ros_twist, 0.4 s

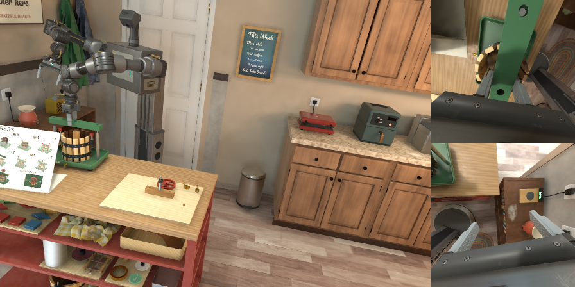R 447 -340 386, 33 -7 -94, 61 -75 27, 110. L 520 70 241, 0 0 -100, -85 -53 0, 40. Base. Camera 1378 1687 908, -75 -54 -38, -62 78 13

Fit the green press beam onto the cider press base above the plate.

right_twist: {linear: {x: 0.000, y: 0.000, z: 0.000}, angular: {x: 0.00, y: 0.00, z: 0.00}}
right_gripper: {position: 0.110}
left_twist: {linear: {x: 0.000, y: 0.000, z: -0.024}, angular: {x: -0.01, y: 0.00, z: 0.02}}
left_gripper: {position: 0.022}
cmd_vel: {linear: {x: 0.000, y: 0.000}, angular: {z: 0.000}}
